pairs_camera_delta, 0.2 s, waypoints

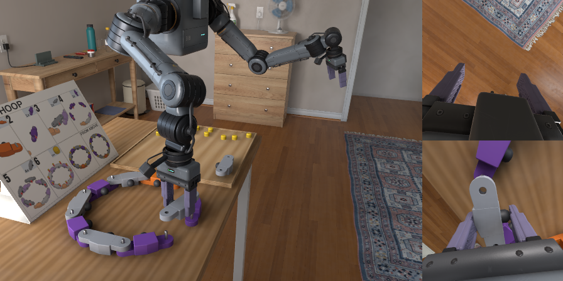R -78 159 855, -2 91 41, -83 -24 50, 56. L 582 -278 1613, 29 80 53, 18 50 -85, 94. Base. Camera 561, 2 -92 -40

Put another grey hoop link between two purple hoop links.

R: position x=-1 y=+16 z=-4 rotation rx=-0.4 ry=+0.3 rz=+0.3 grip=-10 | L: position x=+0 y=+0 z=+0 | base forward=+0 left=+0 turn_left=+0.0
